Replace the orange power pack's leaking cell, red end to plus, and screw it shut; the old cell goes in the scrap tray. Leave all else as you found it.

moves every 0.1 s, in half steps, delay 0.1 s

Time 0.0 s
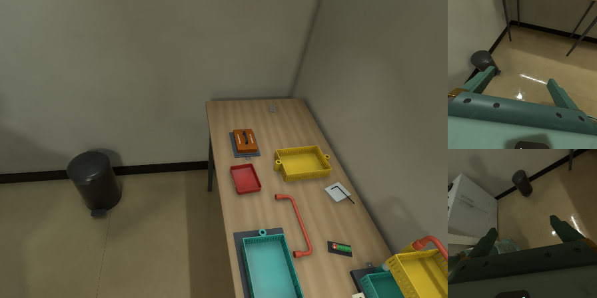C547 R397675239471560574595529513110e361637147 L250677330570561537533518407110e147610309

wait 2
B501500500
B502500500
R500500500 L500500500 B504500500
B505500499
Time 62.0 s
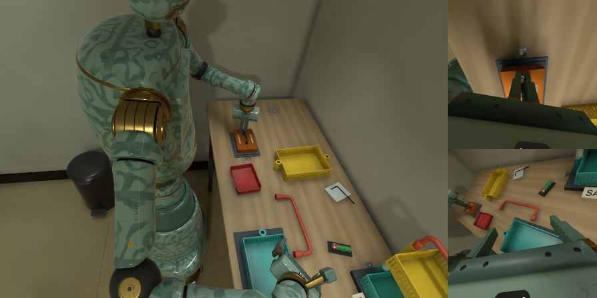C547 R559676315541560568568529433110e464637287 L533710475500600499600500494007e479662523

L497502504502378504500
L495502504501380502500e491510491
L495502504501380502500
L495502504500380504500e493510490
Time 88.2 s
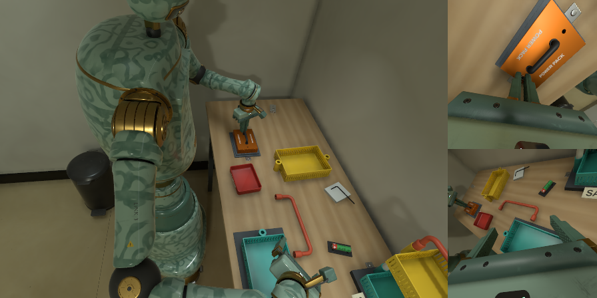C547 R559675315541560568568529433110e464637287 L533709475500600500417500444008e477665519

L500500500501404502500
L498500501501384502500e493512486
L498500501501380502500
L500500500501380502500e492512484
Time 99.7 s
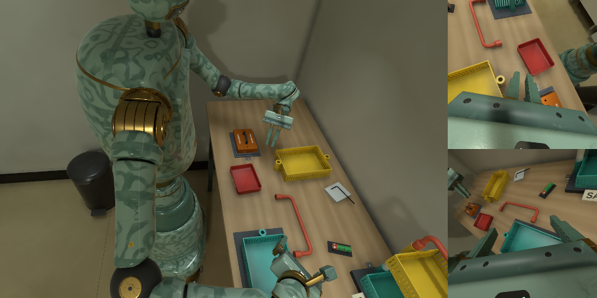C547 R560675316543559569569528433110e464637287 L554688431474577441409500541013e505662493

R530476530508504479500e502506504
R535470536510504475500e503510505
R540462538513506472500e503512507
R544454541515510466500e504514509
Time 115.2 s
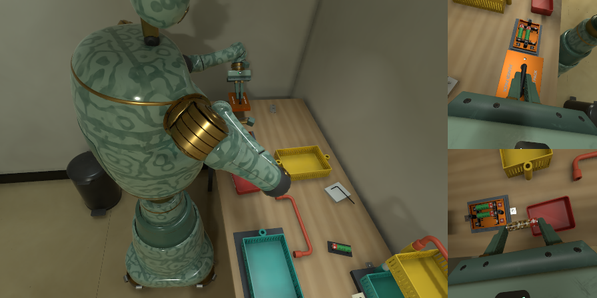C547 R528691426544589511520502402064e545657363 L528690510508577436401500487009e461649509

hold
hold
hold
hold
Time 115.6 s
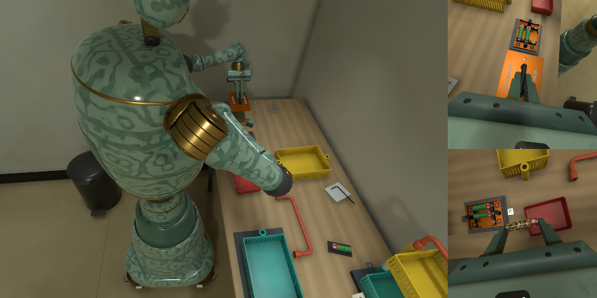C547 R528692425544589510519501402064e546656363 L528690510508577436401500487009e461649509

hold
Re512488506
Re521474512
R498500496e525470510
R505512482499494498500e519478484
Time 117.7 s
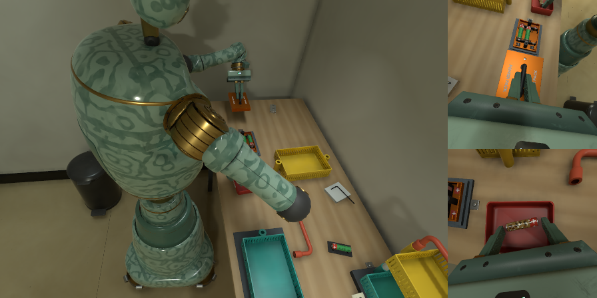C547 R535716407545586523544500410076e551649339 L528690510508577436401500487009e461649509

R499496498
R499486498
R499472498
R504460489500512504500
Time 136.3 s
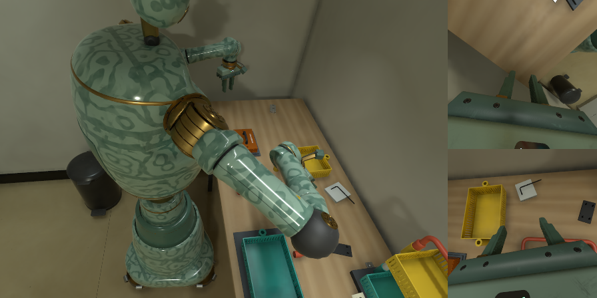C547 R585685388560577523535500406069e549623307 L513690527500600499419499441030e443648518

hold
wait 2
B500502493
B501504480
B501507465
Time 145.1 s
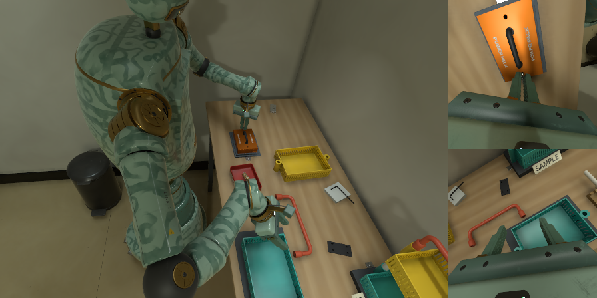C547 R556685335563577487480500402069e482623285 L533706475500600500406500535008e481658525

L498502501
hold
L499500503
L501500502
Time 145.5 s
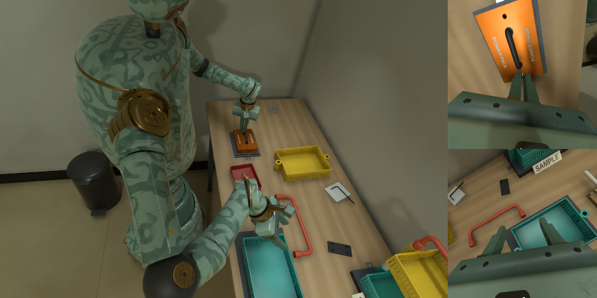C547 R556685335563577487480500402069e482623285 L532707476500600500406500535008e481659525

hold
L502500499
L500502500
L497504499
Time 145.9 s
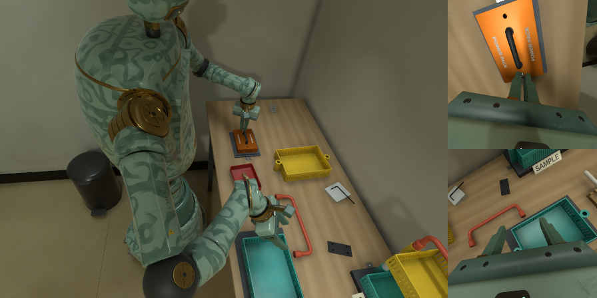C547 R556685335563577487480500402069e482623285 L533707476500600500406500535008e481659525

L498506501
L498508501
hold
hold
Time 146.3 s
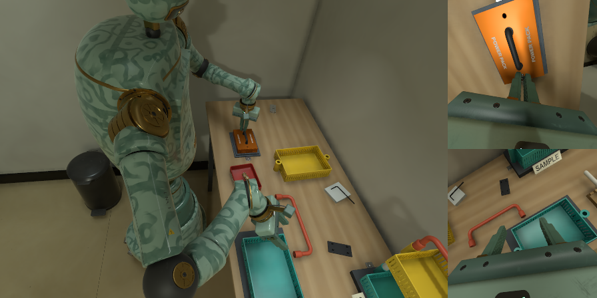C547 R556685335563577487480500402069e482623285 L533709475500600500406500535008e480659524

hold
L500502500
L500504500500500500510
hold
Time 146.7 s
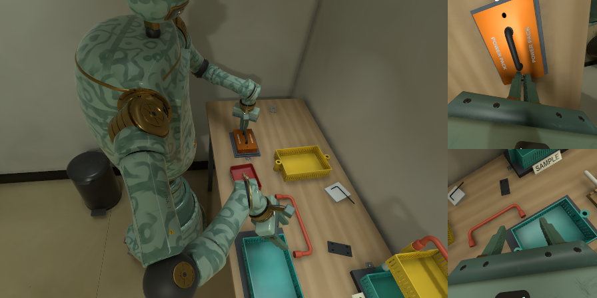C547 R556685335563577487480500402069e482623285 L533709475500600500406500535008e480659524

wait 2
L498500501
L498498501
L500496500500500500483
hold
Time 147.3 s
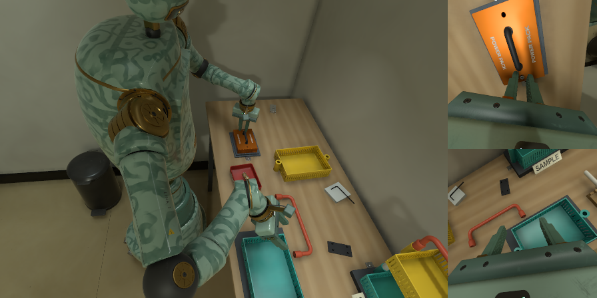C547 R556685335563577487480500402069e482623285 L532709475500600500406500535018e480659524

hold
hold
L500500500500508500500
L500500500499548498500
L500502500499592498500
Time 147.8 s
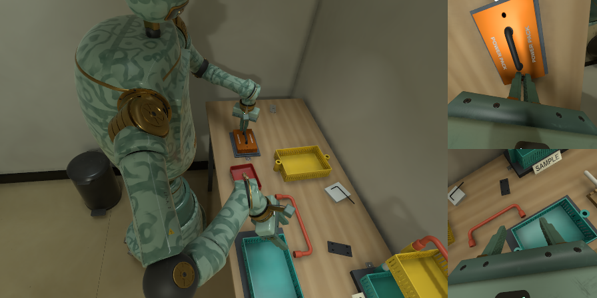C547 R556685335563577487480500402069e482623285 L533709475500600500407500537007e480659524

L498504501499612498500e501498502
L498504501501616497500
L498506501501618497500
L498506501502618499500
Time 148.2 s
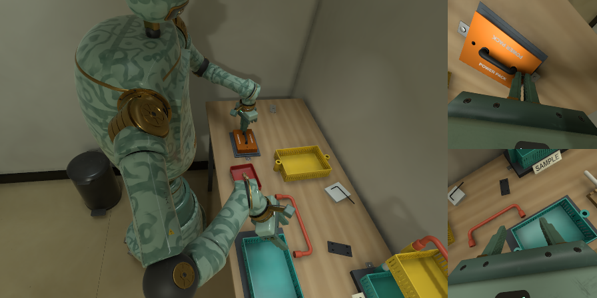C547 R556685335563577487480500402069e482623285 L533709475501600500459501591007e481658525

L498504501502618499500e504496503
L496504502502618499500
L497504504502616499500
L497504504502618499500
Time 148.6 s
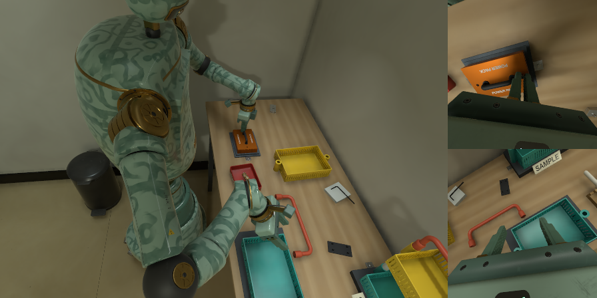C547 R556685335563577487480500402069e482623285 L533709475500600499545500589007e482657526

L498504505502620499500e502496504
L500504504501618497500
L500504504501618497500
L501504506503618496500
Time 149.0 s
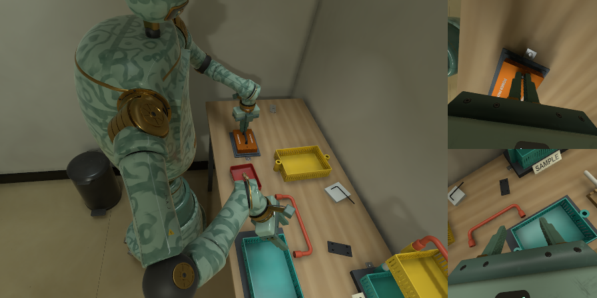C547 R555685335563577487480500402069e482623285 L532709475500600499597501522007e483655527

L501504506503618496500e502496504
L503504505501618497500
L503504505501618497500
L502504504501618497500
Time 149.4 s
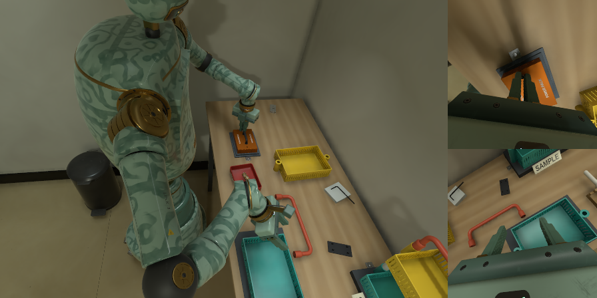C547 R555685335563577487480500402069e482623285 L532709475500600499579500439008e484654528

L499502503501618497500e501498502
L499502503501616497500
L501502502501616497500
L501502502501618497500
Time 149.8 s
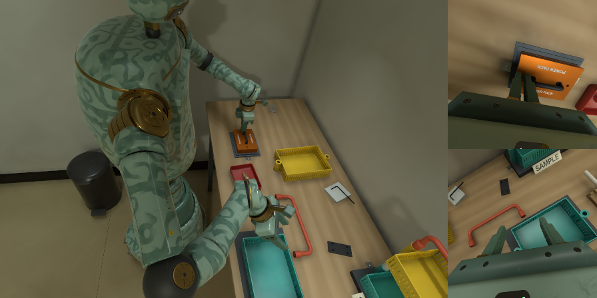C547 R556685335563577487480500402069e482623285 L532710475500600500503500400007e485652529

L501502502501618497500e501498502
L499502503501620497500
L499502503501618497500
L499502503501610497500
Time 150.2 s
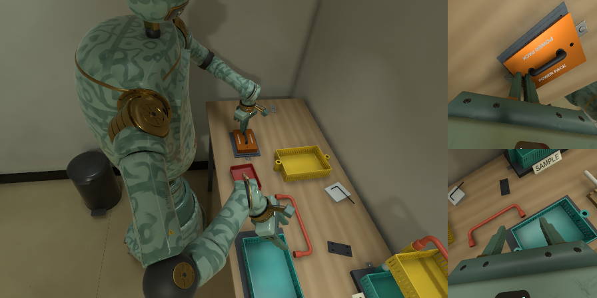C547 R556685335563577487480500402069e482623285 L532710475500600500425500434007e486651530

L501502502500570500500
hold
hold
hold
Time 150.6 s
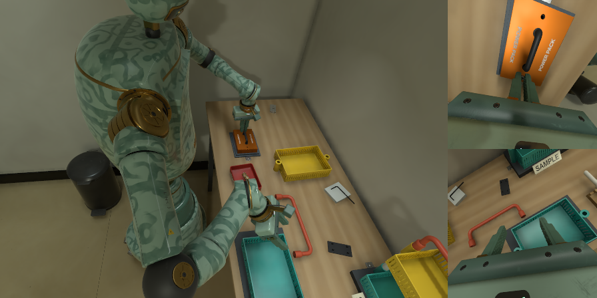C547 R555685335563577487480500402069e482623285 L532710475500600500402500481007e487650530

L499502503502500499510
hold
hold
hold
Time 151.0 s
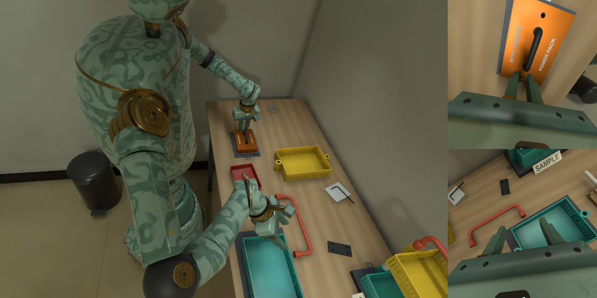C547 R556685335563577487480500402069e482623285 L532710475500600500402500482017e487650531

L501498502500472500500
L499492503498424501500e493504499
L499490503499392503500
L499490503499382503500
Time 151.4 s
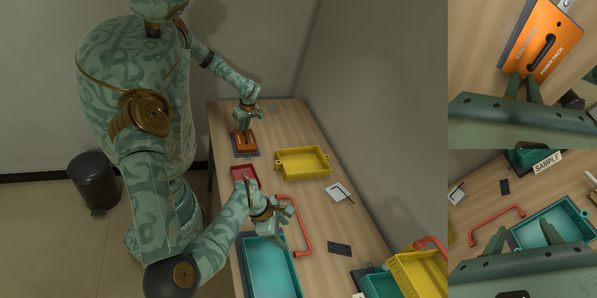C547 R556685335563577487480500402069e482623285 L532709476500600500415500448017e486650531

L499492503501380502500
L498494501501380502500e497504499
L500496500501380502500
L500498500501380502500
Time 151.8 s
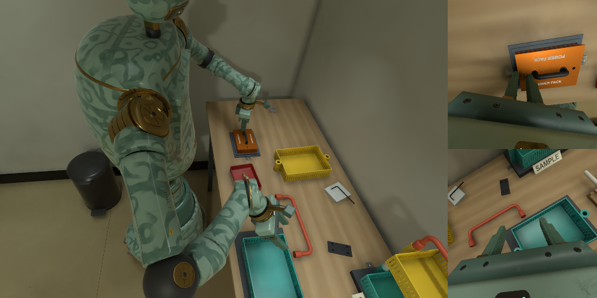C547 R556685335563577487480500402069e482623285 L532708476500600500487500401017e486651531

L500498500501378502500e496504497
L498500501500378500500
L498500501498382501500
L500500500499380503500
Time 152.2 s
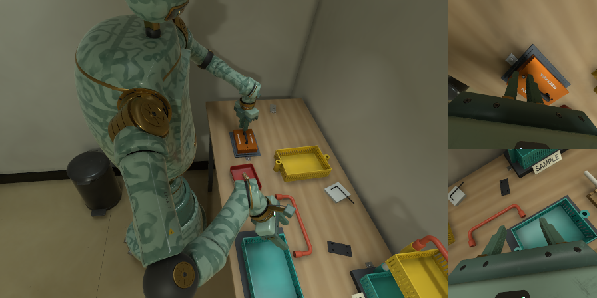C547 R556685335563577487480500402069e482623285 L532707476500600500570500428017e485651530

L500500500499380503500e497508495
L500500500501380502500
L497498499501380502500
L499498498499380503500e497506495
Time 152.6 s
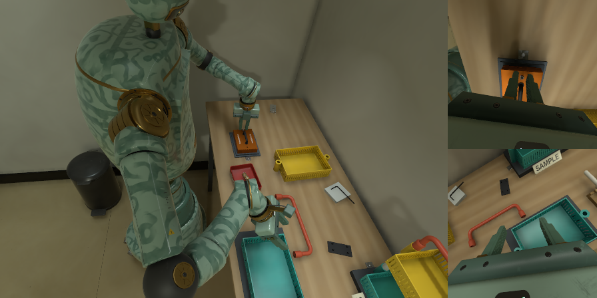C547 R556685335563577487480500402069e482623285 L532707476500600500600500510017e484652530

L500500500499380503500
L498500501501380502500
L498500501501380502500
L500500500499380503500e496506495
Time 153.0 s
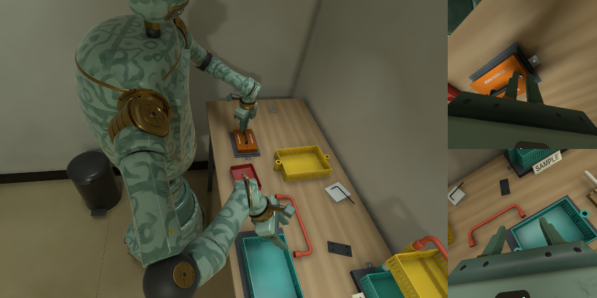C547 R556685335563577487480500402069e482623285 L532707476500600500555500584017e484653529

L500500500499380503500
L500500500501380502500
L500498500501380502500e496506495
L499498498500382500500
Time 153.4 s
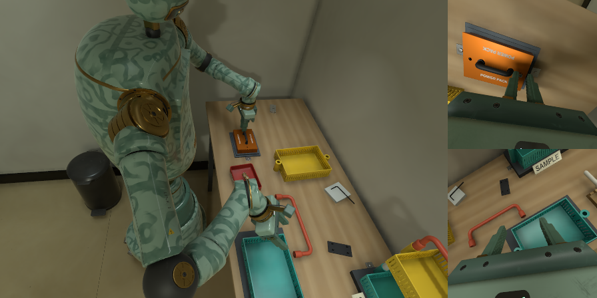C547 R556685335563577487480500402069e482623285 L532707476500600500468500595017e484654529

L498500496498380501500
L500502496499380503500e497510493
L501506497501406502500
L499512498500454500500
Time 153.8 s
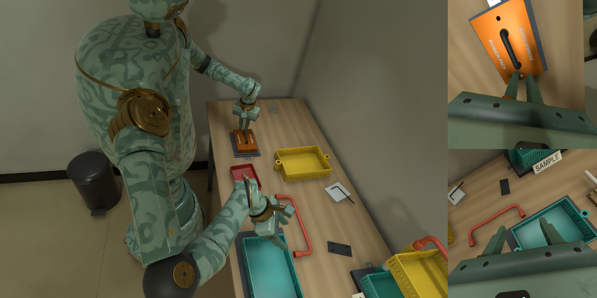C547 R555685335563577487480500402069e482623285 L533708475500600500407500537017e483656527

L497512499500488500500
hold
L500500500500500500483
hold
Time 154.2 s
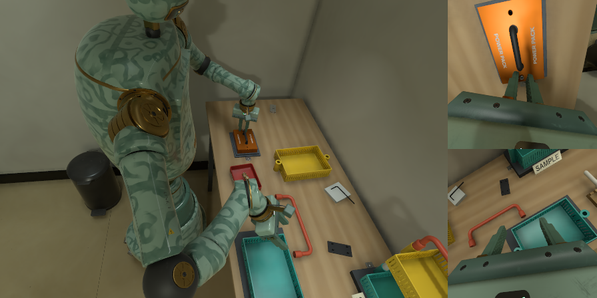C547 R556685335563577487480500402069e482623285 L532710475500600500403500526017e482657526

hold
hold
L500500500500528500500
L500500500499576498500
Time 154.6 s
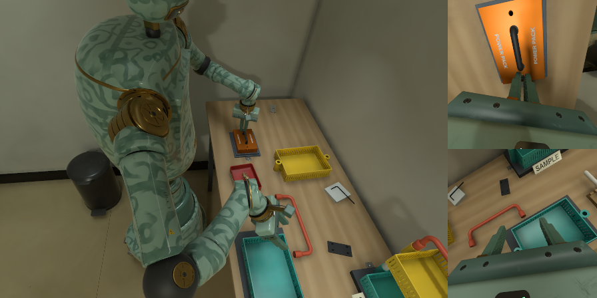C547 R556685335563577487480500402069e482623285 L532710475500600500404500528008e482657526

L500500500499608498500
L500500500501616497500
L500500500501620497500e503498501
L498500501499620498500
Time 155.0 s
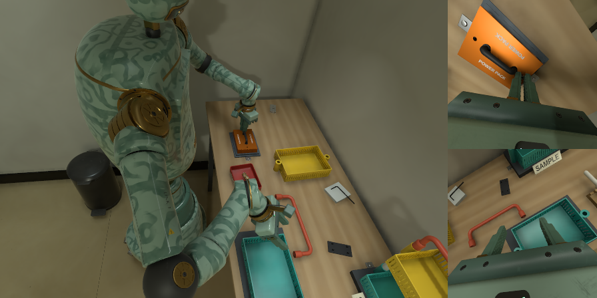C547 R556685335563577487480500402069e482623285 L533710475500600500452500588008e483655527

L498500501499620498500
L500500500501620497500
L500500500501620497500
L499500503501620497500e503498501
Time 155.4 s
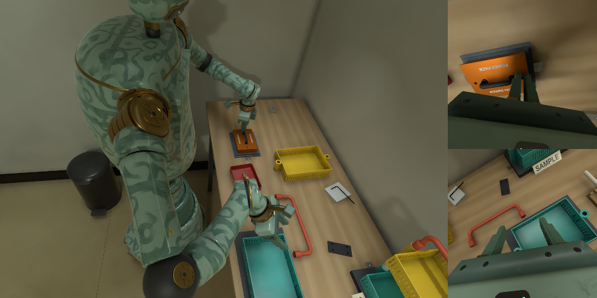C547 R556685335563577487480500402069e482623285 L533710475500600500538500593008e484654528

L496500502502622499500
L499500503502620499500
L499500503501620497500
L499500503501620497500
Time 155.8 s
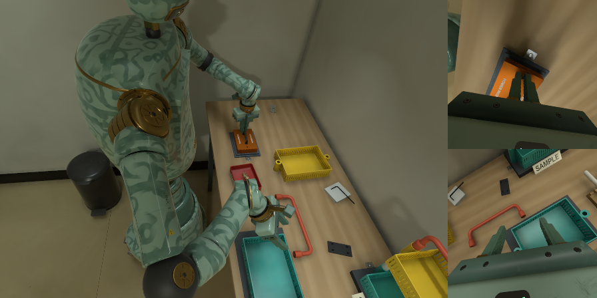C547 R556685335563577487480500402069e482623285 L532710475500600500596500527008e485653529

L501500502501620497500e501496502
L502500504501618497500
L502500504501620497500
L501498502501620497500
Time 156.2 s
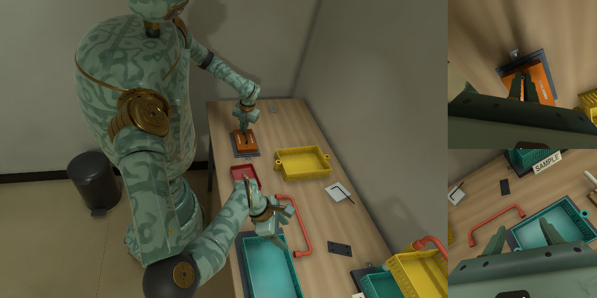C547 R555685335563577487480500402069e482623285 L532710475500600500582500442008e486652530

L501498502501622497500e503498501
L500498500499622498500
L500498500499620498500
L500498500501620497500
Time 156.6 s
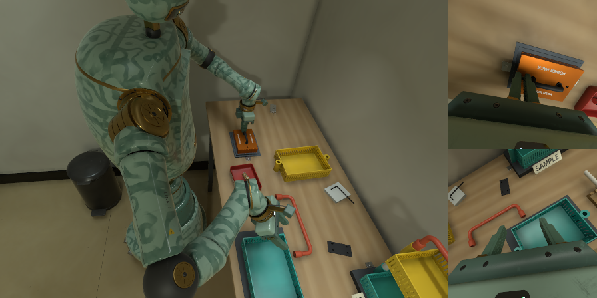C547 R556685335563577487480500402069e482623285 L533710475500600500505500400007e487651530

L500498500501620497500
L500498500499620498500
L498498501499620498500e499498503
L498498501499620498500
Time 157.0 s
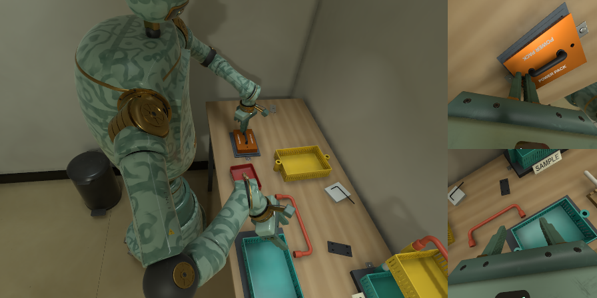C547 R556685335563577487480500402069e482623285 L533710475500600500425500434007e488649531

L500498500501592497500
L500498500502544499500
L500498500500512500500
hold
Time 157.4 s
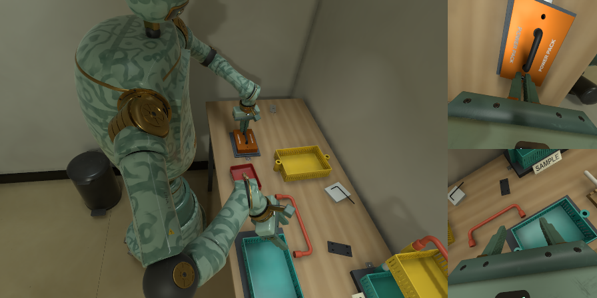C547 R556685335563577487480500402069e482623285 L533710475500600500402500481007e488649531

hold
L498498501500500500510
hold
hold
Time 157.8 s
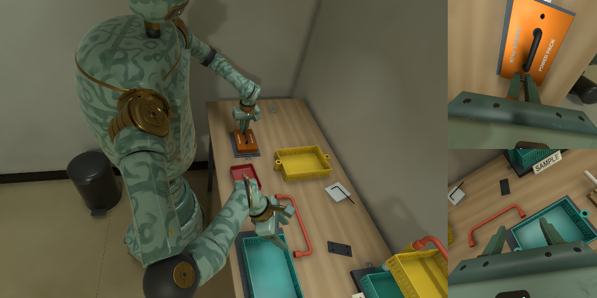C547 R556685335563577487480500402069e482623285 L532710475500600500402500481018e488648531

L500500500
L501498502500472500500
L500494504500426500500
L498492505499394503500
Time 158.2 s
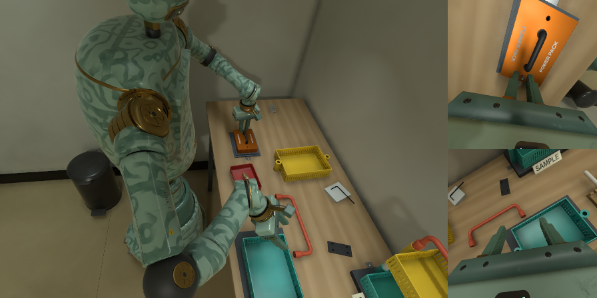C547 R556685335563577487480500402069e482623285 L533709475500600500406500466017e488648531

L497492504499382503500e496502500
L499492503501380502500e495504498
L500494500501380502500e496504497
L500496500501382502500
